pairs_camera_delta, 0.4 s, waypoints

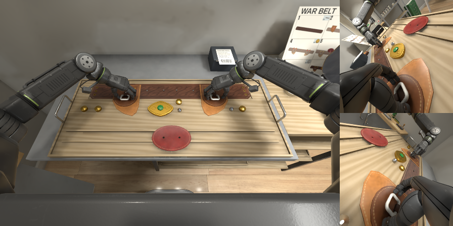R 201 -72 659, 0 52 86, -100 -1 1, 55, tips 13 6 104, 20 71 106, 5 76 105, -9 34 53, -18 33 49. L -195 -72 658, 3 49 87, -100 1 3, 49, tips 13 -8 104, 20 -69 105, 5 -70 106, -9 -34 52, -18 -33 48. Base. Head 0 58. Camera 551, 0 -53 -85

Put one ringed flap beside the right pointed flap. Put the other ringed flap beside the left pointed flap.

R: position x=+0 y=+0 z=+0 rotation rx=+0.0 ry=+0.1 rz=+0.0 grip=-5 thumb thumb_x=+0 thumb_y=+2 thumb_z=+0 index index_x=+0 index_y=+0 index_z=+0 middle middle_x=+0 middle_y=-5 middle_z=+0 ring ring_x=+0 ring_y=+0 ring_z=+2 little little_x=+0 little_y=+0 little_z=+1 | L: position x=-1 y=+0 z=+1 rotation rx=+0.0 ry=+0.1 rz=-0.1 grip=+2 thumb thumb_x=+0 thumb_y=+1 thumb_z=+0 index index_x=+0 index_y=+0 index_z=+0 middle middle_x=+0 middle_y=+0 middle_z=+0 ring ring_x=+0 ring_y=+0 ring_z=+3 little little_x=+0 little_y=+0 little_z=+2 | base forward=+0 left=+0 turn_left=-0.1
